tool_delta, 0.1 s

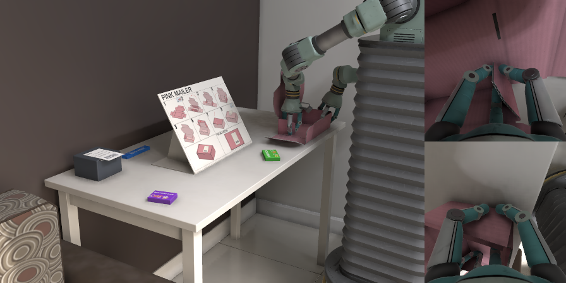R 510 591 2186, -27 95 17, 43 28 -86, 22, tips 0 -21 146, 12 3 148, -21 12 146. L 338 597 2049, -1 100 0, -29 0 -96, 1, tips 0 15 145, 5 2 145, -5 2 145. Base. Camera 1373, 0 30 95, 100 0 0

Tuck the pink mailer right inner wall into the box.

R499500502499500500478t500516493i476490484m520488490 L502503516500501499509t500485493i478508486m522508486
